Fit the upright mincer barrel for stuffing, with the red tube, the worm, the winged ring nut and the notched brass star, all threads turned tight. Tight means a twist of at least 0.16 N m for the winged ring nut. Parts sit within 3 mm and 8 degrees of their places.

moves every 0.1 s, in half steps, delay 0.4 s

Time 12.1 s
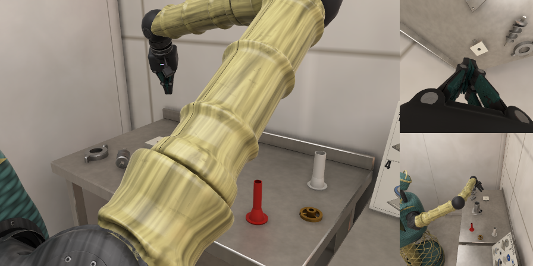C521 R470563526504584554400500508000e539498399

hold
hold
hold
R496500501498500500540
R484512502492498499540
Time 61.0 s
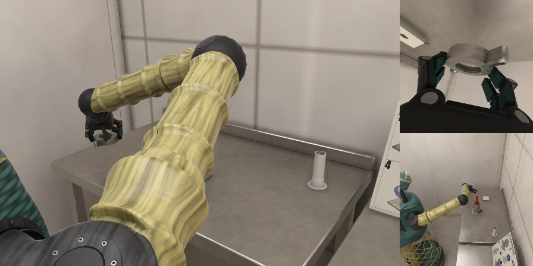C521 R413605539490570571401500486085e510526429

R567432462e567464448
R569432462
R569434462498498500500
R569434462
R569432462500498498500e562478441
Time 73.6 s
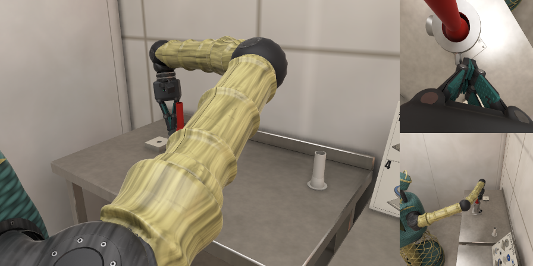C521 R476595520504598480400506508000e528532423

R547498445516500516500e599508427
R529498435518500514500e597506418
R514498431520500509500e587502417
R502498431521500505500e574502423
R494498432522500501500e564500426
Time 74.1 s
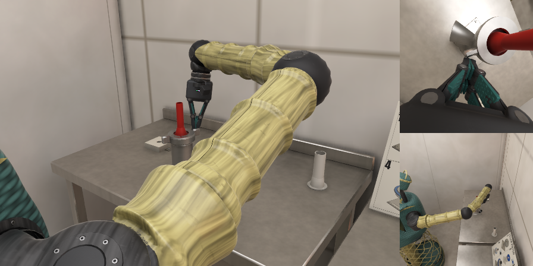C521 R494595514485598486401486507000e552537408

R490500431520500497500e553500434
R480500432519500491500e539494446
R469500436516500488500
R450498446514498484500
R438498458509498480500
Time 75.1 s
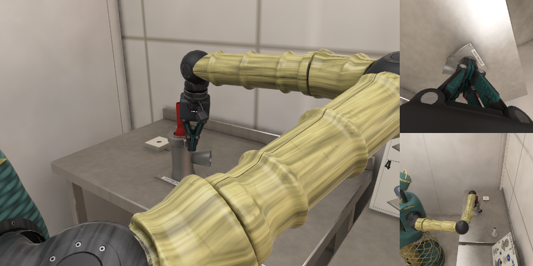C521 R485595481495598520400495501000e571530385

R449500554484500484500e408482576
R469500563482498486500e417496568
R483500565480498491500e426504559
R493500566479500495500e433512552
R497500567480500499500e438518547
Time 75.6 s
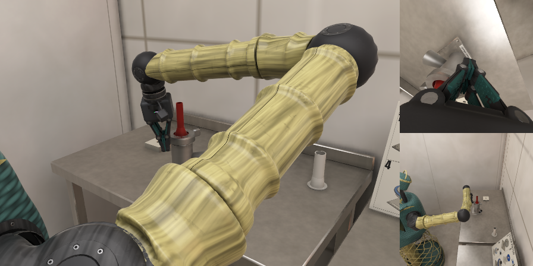C521 R466595487514598514401514501000e549522405

R506502568480500503500e445526542
R516500568481500509500e453530537
R531500562484500512500e469534527
R546500554488498516500e488532516
R560502538490498518500e509532505
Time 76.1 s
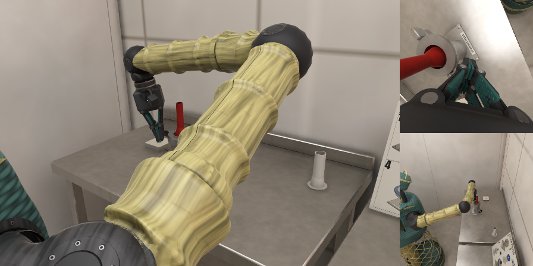C521 R463595505519598494402519497000e530526420

R570500522495500519500e531526492
R574502508499502522500e553520476
R576500495503502522500e568518466
R572500478507502519500e584518452
R561500461511502519500e596514438
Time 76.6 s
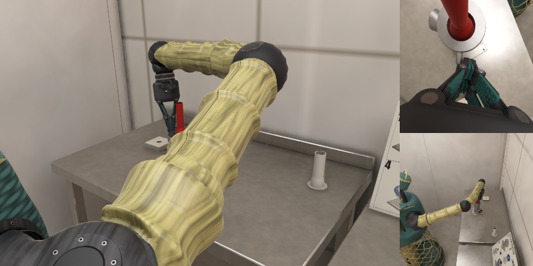C521 R475595520505598479400504494000e529535424

R547500447515502518500e600508425
R531498437518502514500e598508419
R517498433520502509500e589506417
R507498432521502505500e578504420
R500500431520502501500e568500422
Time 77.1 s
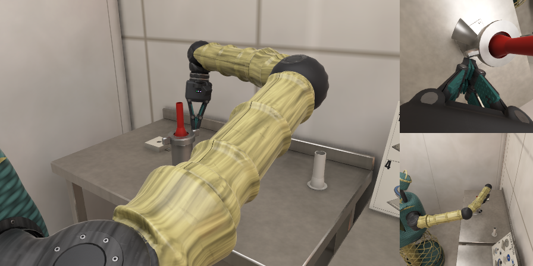C521 R493596514485598485401485496000e552539409

R496498430520502497500e558498427
R484498432519502493500e544494439
R471500435517502490500e528488456
R458500447512502486500e511486478
R454500462508502487500
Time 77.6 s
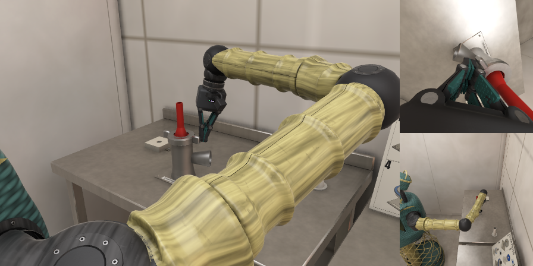C521 R497596496480598506402481494000e572539387

R458498478505500489500
R464500487503500490500
R471500494501502492500
R473500496501500494500
R477500497501500496500
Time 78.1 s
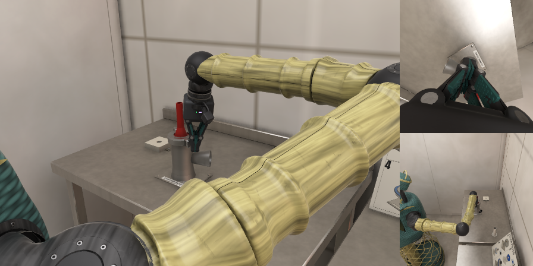C521 R488596482491598519400493494000e575535382

R481500497499500496500
R486500498e490500514
R486500498500498498500e493504511
hold
hold
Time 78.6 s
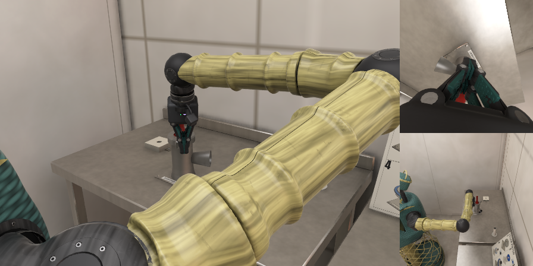C521 R482596481498598522400500495000e571531386

R505492493498498502500
R514482486499498506500
R517462479
R512448472503500504540
R500440470512504500540e517484465
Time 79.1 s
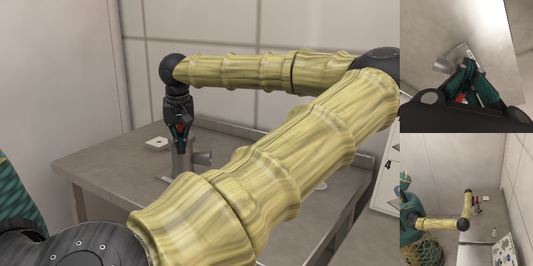C521 R481596480500598521400501495000e571532387

R489440467522506499540e519488463
R485444468526508498540
R484450472528508498540
R485460478524506499528
R488470484518506499500
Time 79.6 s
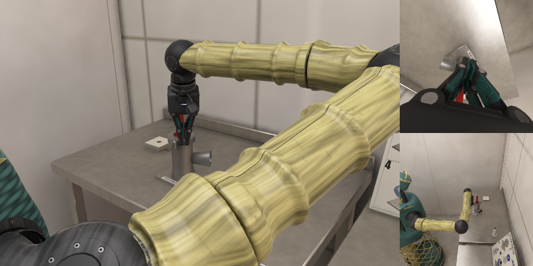C521 R483584474498596528400499496022e576528377

R495482491512504500500
R497490494
R498494498502500500500
hold
hold
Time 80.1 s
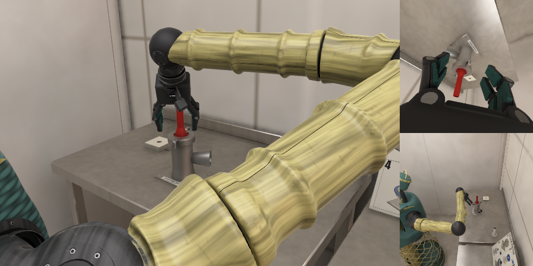C521 R479572467501588548400500502078e578524370

hold
R500500498
hold
hold
R498498500
hold
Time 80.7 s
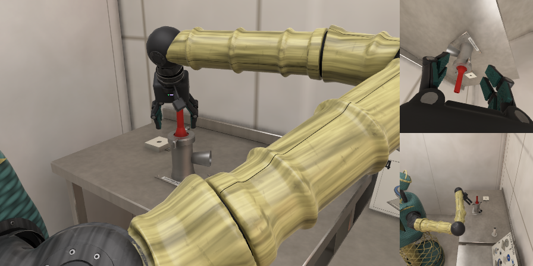C521 R479571467501587550400500502078e578524370

hold
hold
hold
hold
hold
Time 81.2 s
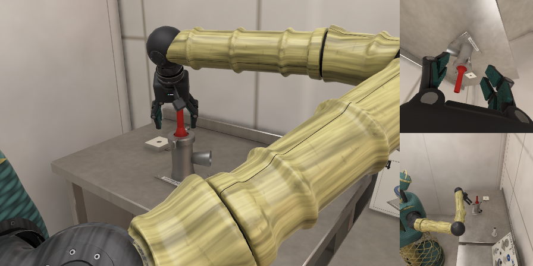C521 R479571467501587550400500502078e578524370

hold
hold
hold
hold
hold
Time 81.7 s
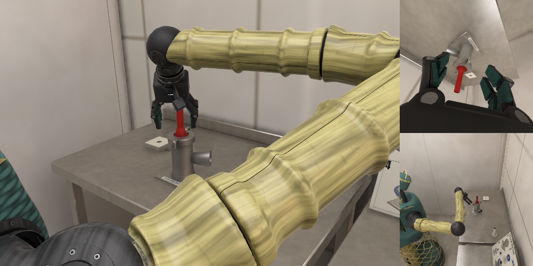C521 R479571467501587550400500502078e578524370

done
